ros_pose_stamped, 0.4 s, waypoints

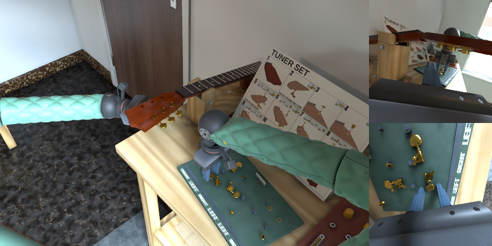R 679 -68 849, 0 0 -100, -94 33 0, 31. L 761 154 935, 6 -98 19, -100 -6 0, 0. Base. Camera 73 -295 1719, 62 33 -71, 46 -89 -1
right_pose: {position: {x: 0.6788, y: -0.0678, z: 0.8491}, orientation: {x: 0.578, y: -0.816, z: -0.001, w: 0.002}}
right_gripper: {position: 0.0311}
left_pose: {position: {x: 0.7610, y: 0.1539, z: 0.9353}, orientation: {x: 0.465, y: -0.437, z: 0.559, w: 0.530}}
left_gripper: {position: 0.0000}
base: {forward: 0.0000, left: 0.0000, turn_left: 0.000}

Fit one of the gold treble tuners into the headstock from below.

right_pose: {position: {x: 0.6771, y: -0.0656, z: 0.8762}, orientation: {x: 0.614, y: -0.789, z: 0.000, w: -0.001}}
left_pose: {position: {x: 0.7609, y: 0.1533, z: 0.9353}, orientation: {x: 0.466, y: -0.439, z: 0.561, w: 0.525}}
base: {forward: -0.0001, left: -0.0001, turn_left: 0.000}
